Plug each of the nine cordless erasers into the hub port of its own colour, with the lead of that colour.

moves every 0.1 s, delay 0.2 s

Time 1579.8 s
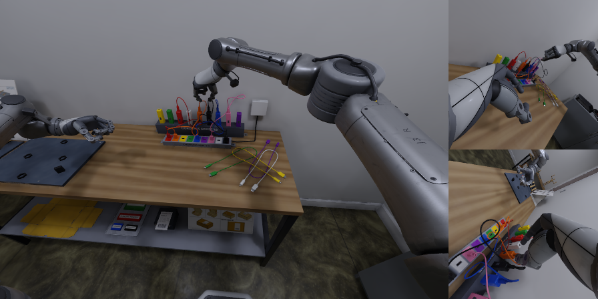C543 R479580415495590543400498492013t515530634i516572635m507547581r489543572e558534327 L389595370585534461459499409014t516471622i518428623m507453580r489456571e359572283 E504542

hold
hold
hold
R501499498
hold
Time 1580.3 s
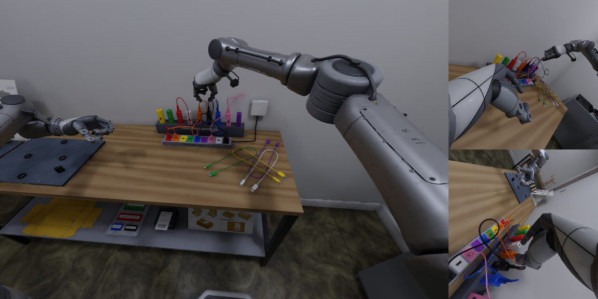C543 R479580415495590543400498492013t515530634i516572635m507547581r489543572e558534327 L389595370585534461459499409014t516471622i518428623m507453580r489456571e359572283 E504542

hold
hold
R508496487501499500500e516494498 Lt501497500i500503500
R516493475503498501500e539486496 Lt501495500i500504500
R529490465505498501500 Li500504500
R536490459505498501500 Lt500497499i500503499
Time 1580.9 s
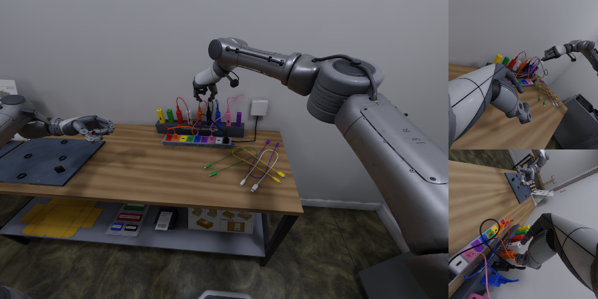C543 R480580412495590543400498491013t515530634i516572635m507547581r489543572e566531326 L389595370586534461459499409011t516469622i518429623m507453580r489456571e359572283 E504542

R541490458505497501500 Lt500499500i500501500
R543492460505497501500e558486478 L503499498t500498500i500502500
R546494464505497501500e554489475 L514500497502501503500t500494499i501505499m500500498r500500498
R548495466505497501500e552494473 L528500495503502505500t500499500i500501500m500499500r500500501
R550496467504497501500e550498471 L544499493504504508500t500503501i500499501r500500501
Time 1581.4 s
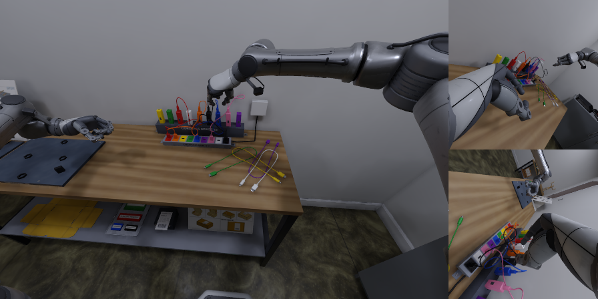C543 R498575394491585552401498487013t515530634i516572635m507547581r489543572e598521315 L390595370585535461459499409005t517465622i518433623m507453580r489456571e358573282 E504542

R551497469504497500500e547500469 L554499492505505510500
R551497471504497500500e545501466 L559500491506505512500
R551499473504498500500 L559500490507505513500
R551498474504498501500 L558499490508506513500e500488504
R552499474504498501500 L559500490509506513500
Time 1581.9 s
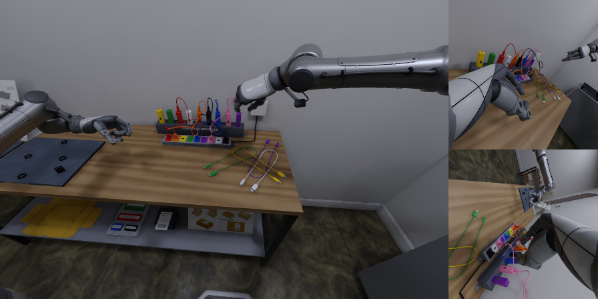C543 R525573378487579560402498481013t515530634i516572635m507547581r489543572e622520298 L416596366573554458451499413007t517466623i518433624m507453580r489456571e355569279 E504542

R553499475504498500500 L560499491509506514500
R554500476503498500500e532507457 L560499490510507514500
R554500477503498500500e528507457 L560500490510507514500
R554500478503498500500e525506456 L559500490511507513500
R554500479503498500500e521506457 L560500490511507513500
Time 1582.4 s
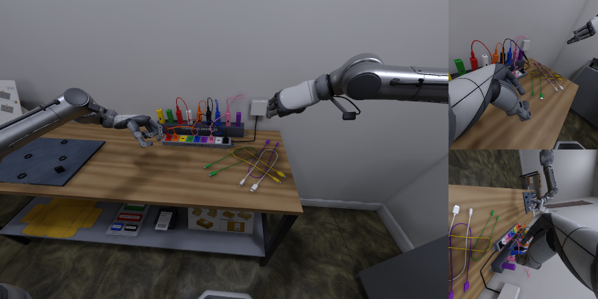C543 R551573367484574565403499478013t515530634i516572635m507547581r489543572e640524276 L445598362552575460441499420007t517466623i518433624m507453580r489456571e358565286 E504542

R554500479503498500500e518505457 L559500489512507513500
R554501480503499500500e514503459 L559501489512507512500
R554501480502499500500e511501461 L559501489512507512500
R554501481502499500500e508500464 L558501489512507512500
R554501482502499500500e505497467 L558501490512506511500
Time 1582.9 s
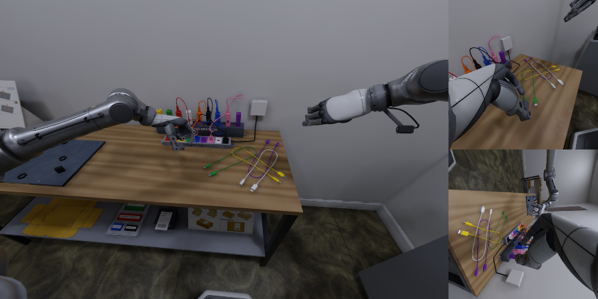C543 R575574358482571569403500475013t515530634i516572635m507547581r489543572e649526253 L471599358531590470432499427007t517466623i518433624m507453580r489456571e370565303 E504542

R554501482502499500500 L558502489512506510500
R552501482502498500500 L558502489512506509500
R546501485 L558502489511506509500
R537500488501499500500 L555502489510506508500
R526500491 L547502491509505506500
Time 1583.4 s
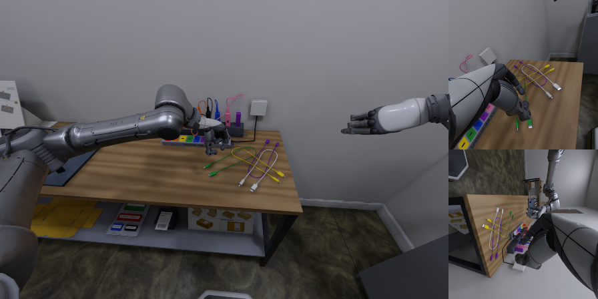C543 R602574349480567571404500473013t515530634i516572635m507547581r489543572e650524238 L500601354510599487424499435007t517466623i518433624m507453580r489456571e394568323 E504542

R518499493 L537502492507504505500
R508499496 L526501494505502503500
L518500495504502502500
L509500497
hold
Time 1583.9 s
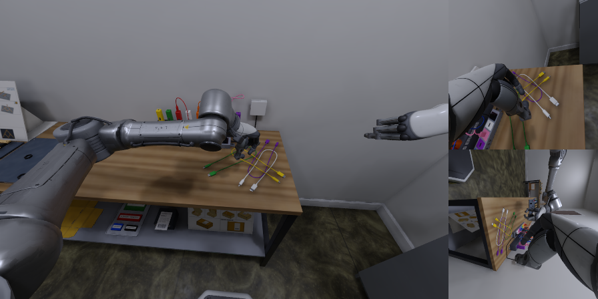C543 R612575346480567571404500472013t515530634i516572635m507547581r489543572e650523235 L520602351500600499420499440007t517466623i518433624m507453580r489456571e413568331 E504542

hold
hold
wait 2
R498499500 L498499500
R497498500 L497499500
hold
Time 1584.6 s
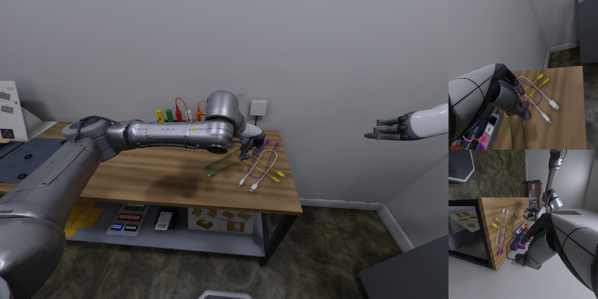C543 R612575346480567571404500473013t515530634i516572635m507547581r489543572e650523235 L522602351499600500419499441007t517466623i518433624m507453580r489456571e414568331 E504542

hold
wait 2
B501505500
B504516500
B509530500
B512543500
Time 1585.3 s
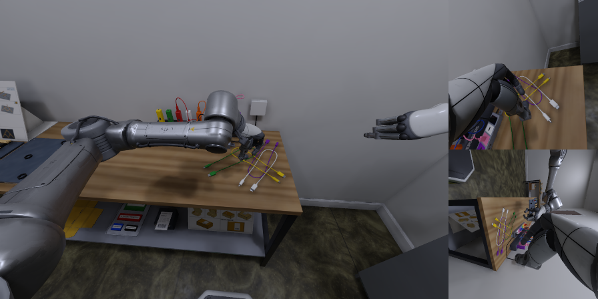C543 R611575346480567571404500473013t515530634i516572635m507547581r489543572e648524236 L521602351499600500419499441007t517466623i518433624m507453580r489456571e411568332 E504542

R494498501 B515553500
B516560500
B518563500
B517562500
B516558499
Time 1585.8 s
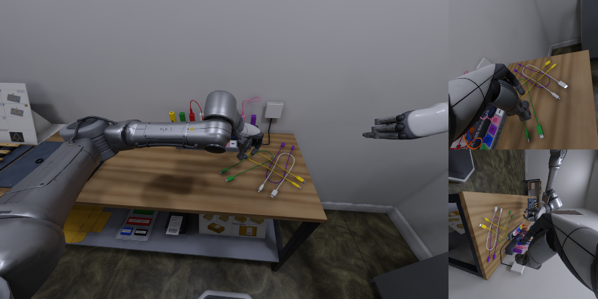C543 R611574346480567571404500472013t515530634i516572635m507547581r489543572e647524236 L521602351499600500419499441007t517466623i518433624m507453580r489456571e410568332 E504542

B514551500
B512541500
B508529500
B504515500
hold
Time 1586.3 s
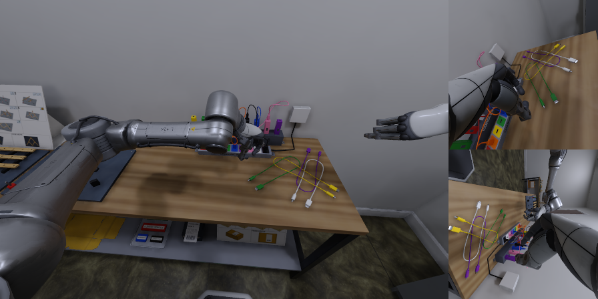C543 R612574346480567571404500473013t515530634i516572635m507547581r489543572e650523235 L522602351500600500419500441007t517466623i518433624m507453580r489456571e414568331 E504542

hold
hold
hold
hold
hold
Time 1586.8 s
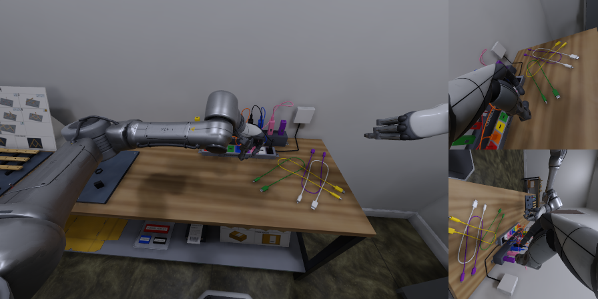C543 R612575346480567571404500473013t515530634i516572635m507547581r489543572e649524235 L521602351499600500419499441007t517466623i518433624m507453580r489456571e413568331 E504542

hold
hold
L511500504
L523502510
L535505516
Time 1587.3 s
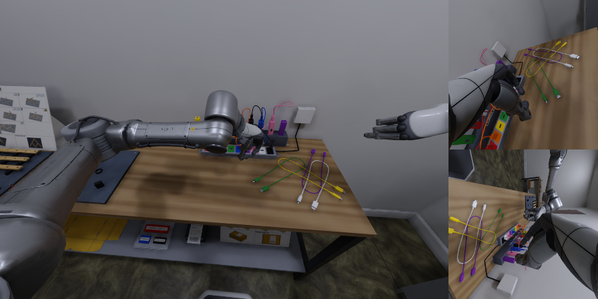C543 R612575346480567571404500473013t515530634i516572635m507547581r489543572e650523235 L522602351499600500419499441007t517466623i518433624m507453580r489456571e415568332 E504542

L542508519
L546510520
L546512520
L545516520
L542521519
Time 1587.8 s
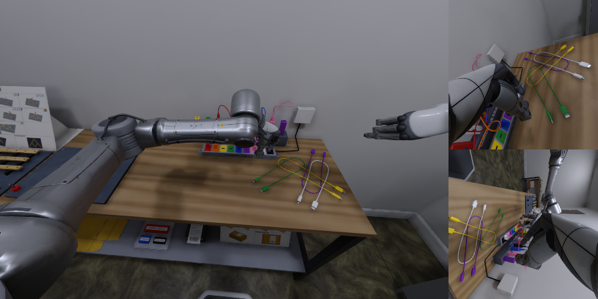C543 R612575346480567571404500473013t515530634i516572635m507547581r489543572e650523235 L544607361498600499419498441007t517466623i518433624m507453580r489456571e436570335 E504542

L537529517
L531534514501499498500
L520534508e523517493
L509529504
L502517501
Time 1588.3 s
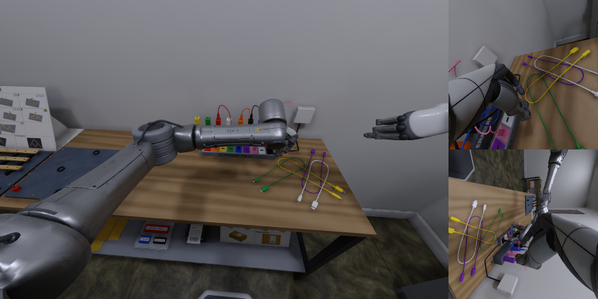C543 R611575346480567571404500473013t515530634i516572635m507547581r489543572e650523235 L561621369499600499420499441007t517466623i518433624m507453580r489456571e455576333 E504542

L500506499
hold
hold
L502512498501497500500
L504525497501493500500
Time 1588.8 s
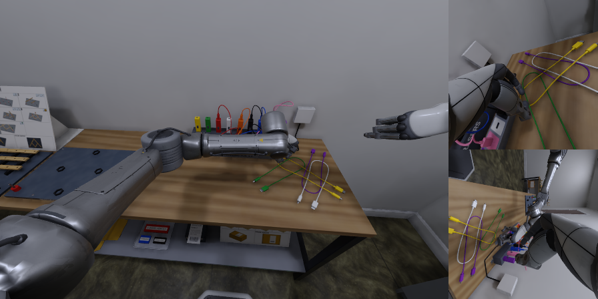C543 R611574346480567571404500473013t515530634i516572635m507547581r489543572e650523235 L563626370500600500420500440007t517466623i518433624m507453580r489456571e456578332 E504542

L504529496
L501523497
L499517499
L499510499
L499505499
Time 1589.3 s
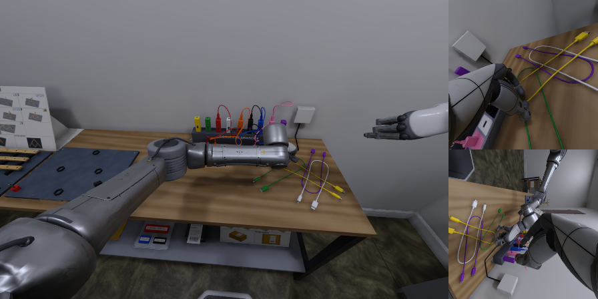C543 R611575346480567571404500473013t515530634i516572635m507547581r489543572e650523235 L564638369500600500424500436007t517466623i518433624m507453580r489456571e458586329 E504542

L499502499
L499502499
hold
Li499499500
hold
Lt501498500i500501501
Lt501495500i500504501
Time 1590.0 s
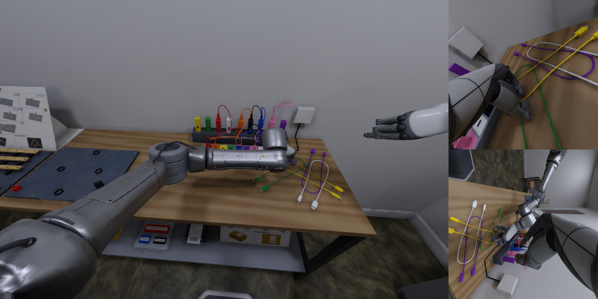C543 R611575346480567571404500473013t515530634i516572635m507547581r489543572e650524235 L564639369500600501423500436007t517466622i518433623m507453580r489456571e459587328 E504542

hold
L498501499t501495500i501504500
Lt501495500i501504500
Lt501495500i501504501
Lt501495500i500504501
Lt501496500i500504501
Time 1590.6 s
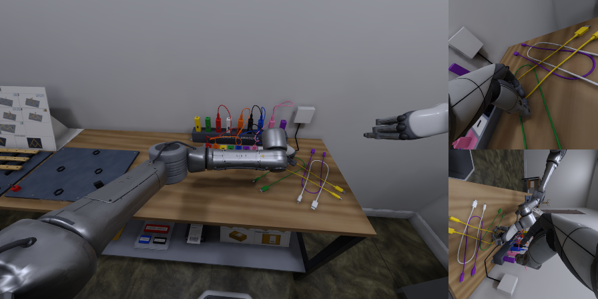C543 R611575346480567571404500473013t515530634i516572635m507547581r489543572e650523235 L564639369500600501423501436000t518459622i519438623m507453580r489456571e458587328 E504542

Lt501495500i500504500
Lt501495500i500504500
Lt501495500i500505500
Lt500498499
Lt501495498i501504498r500500499
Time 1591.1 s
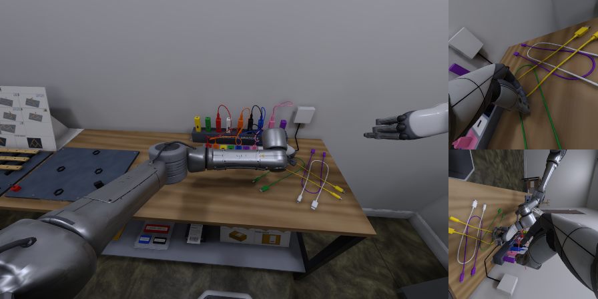C543 R611574346480567571404500473013t515530634i516572635m507547581r489543572e650523235 L564639370500600501423501436000t519454624i519442624m507453580r489456571e459587328 E504542

L498502499t501491496i501506496m500500497r500500497
L498501499t501491497i501506497
Lm500500497r500500497
Lt501492497m500500497r500500497
Lm500500497r500500497
Lm500500497r500500497
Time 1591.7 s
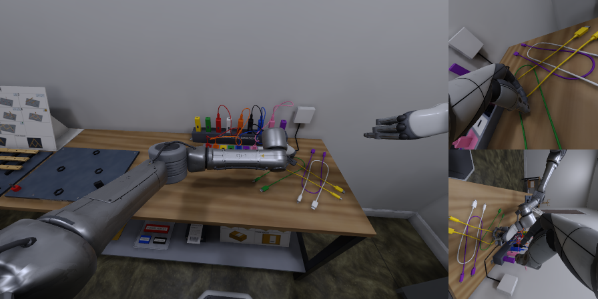C543 R611574346480567571404500472013t515530634i516572635m507547581r489543572e650523235 L564639369500600501423500436000t519454624i519442624m507452575r489456567e459587328 E504542

Lm500500497r500499497
Lm500500497
L499499499m500500497r500499498
L499498499r500499498
L499496499
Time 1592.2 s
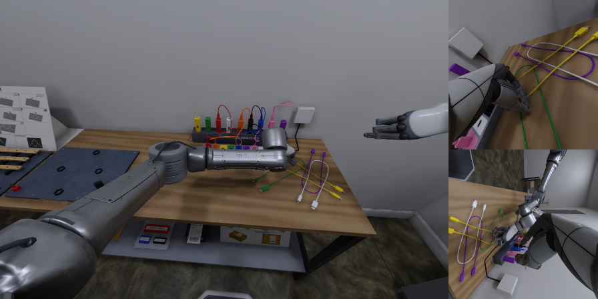C543 R611574346480567571404500473013t515530634i516572635m507547581r489543572e650523235 L564639369500600500423500436000t519454624i519442624m507452570r489455563e459587328 E504542

L500493498
L501489497
L503483494
L506475491
L511465486
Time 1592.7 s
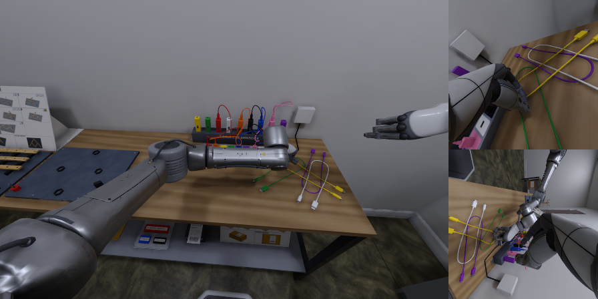C543 R611574346480567571404500473013t515530634i516572635m507547581r489543572e650523235 L565635368500600501423500436000t519454624i519442624m507452570r489455561e459585329 E504542

L515455483
L515450482
L513448484e515469505
L510447487e513466505
L507447490
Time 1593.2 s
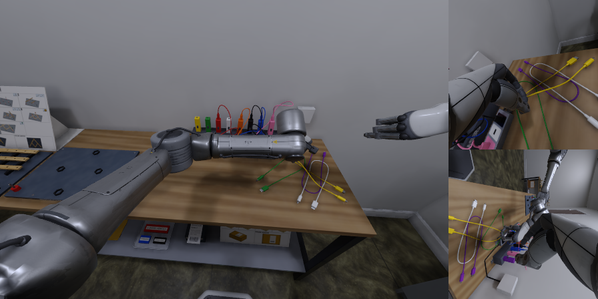C543 R611574346480567571404500473013t515530634i516572635m507547581r489543572e650523235 L572614361500600501424500436000t519454624i519442624m507452570r489455561e464574331 E504542

L504454493
L502462496
L500472498
L499480499
L499489499
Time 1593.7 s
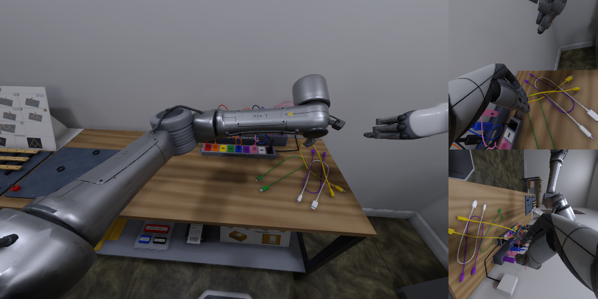C543 R611574346480567571404500473013t515530634i516572635m507547581r489543572e650523235 L574592358500600501423500436000t519454624i519442624m507452570r489455561e468561333 E504542

hold
hold
hold
hold
hold
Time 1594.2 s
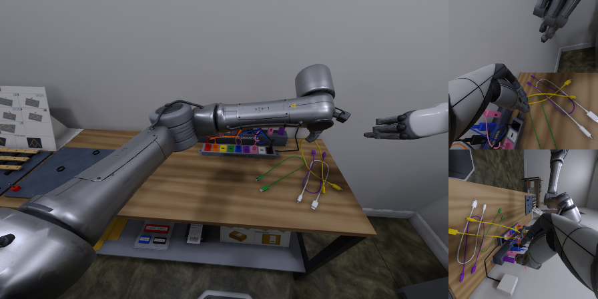C543 R611574346480567571404500472013t515530634i516572635m507547581r489543572e650523235 L575590358500600500423500436000t519454624i519442624m507452570r489455561e468559333 E504542

hold
hold
L499492499
L499485498
L499478498
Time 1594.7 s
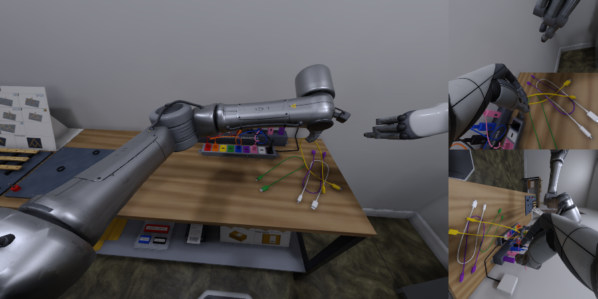C543 R611574346480567571404500473013t515530634i516572635m507547581r489543572e650523235 L575589358500600500423500436000t519454624i519442624m507452570r489455561e468559333 E504542

L499474498
L499469499
L499468498
L499466498
L500465498e507476497
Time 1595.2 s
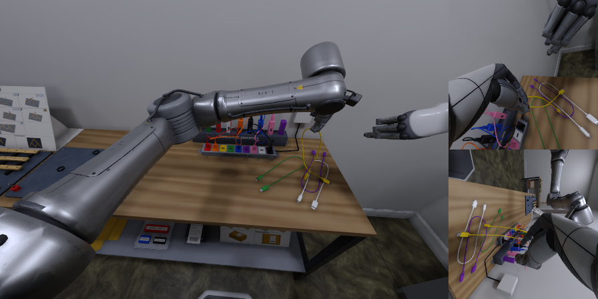C543 R611574346480567571404500473013t515530634i516572635m507547581r489543572e650523235 L575576358500600501423500436000t519454624i519442624m507452570r489455561e469551333 E504542

L500457498e508470496
L500451498e509468494
L500452497e510470493
L499462497e509476494
L499466498
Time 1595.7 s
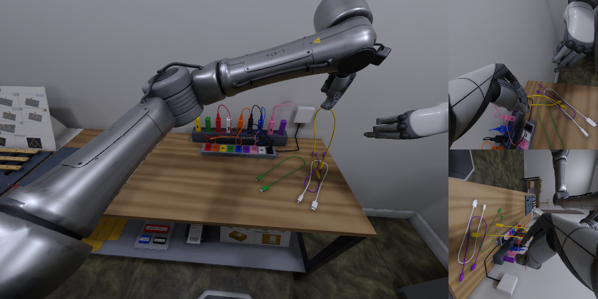C543 R611574346480567571404500473013t515530634i516572635m507547581r489543572e650523235 L575553357500600500423500436000t519454624i519442624m507452570r489455561e473536331 E504542

L499467499
L499470498
L500471498
L500476498
L499481498
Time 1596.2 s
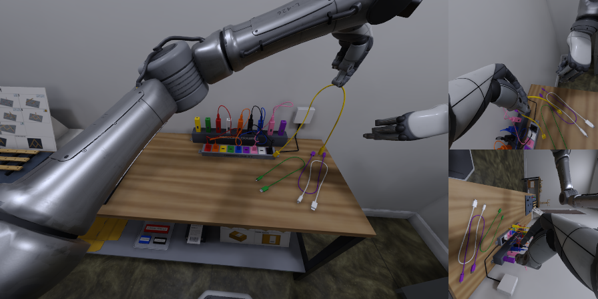C543 R611575346480567571404500472013t515530634i516572635m507547581r489543572e650524235 L576539357500600500423500436000t519454624i519442624m507452570r489455561e476527328 E504542

L498489498
L498496499
hold
hold
hold
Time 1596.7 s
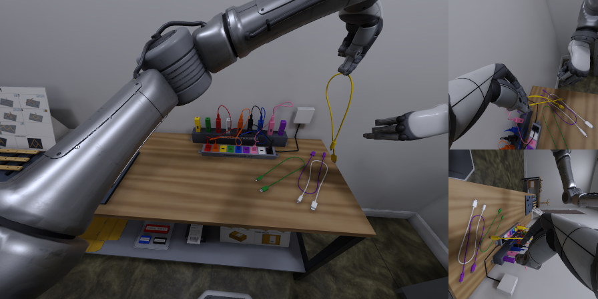C543 R611575346480567571404500473013t515530634i516572635m507547581r489543572e650524235 L576535357500600500423500436000t519454624i519442624m507452570r489455561e477524326 E504542

hold
hold
hold
hold
hold
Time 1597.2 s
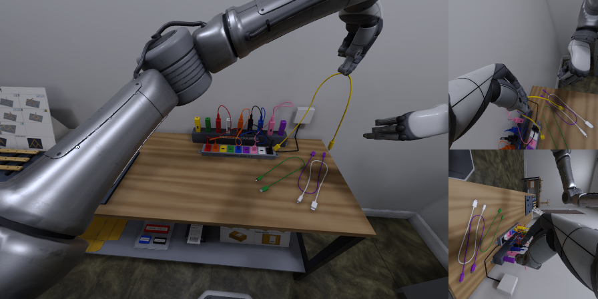C543 R611575346480567571404500473013t515530634i516572635m507547581r489543572e650524235 L576535357500600500423500436000t519454624i519442624m507452570r489455561e477524327 E504542

hold
hold
hold
hold
hold
